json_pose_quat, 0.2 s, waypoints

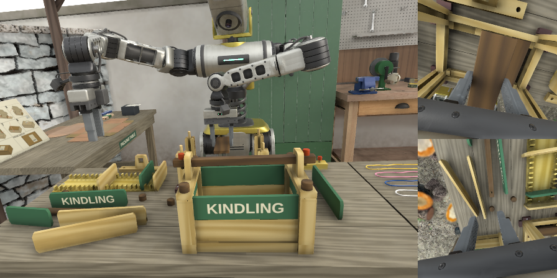R 530 -361 257, 0 0 -100, -100 -8 0, 35. L 286 -49 140, 0 0 -100, 0 -100 0, 50. Base. Camera 1173 2 433, -95 -10 -30, -9 99 -7
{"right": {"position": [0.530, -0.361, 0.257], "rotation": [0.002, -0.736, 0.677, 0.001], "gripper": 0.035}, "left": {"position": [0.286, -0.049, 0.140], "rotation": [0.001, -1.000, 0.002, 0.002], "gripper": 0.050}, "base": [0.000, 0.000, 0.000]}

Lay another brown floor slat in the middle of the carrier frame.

{"left": {"position": [0.287, -0.047, 0.090], "rotation": [0.000, -1.000, 0.000, 0.001], "gripper": 0.040}}
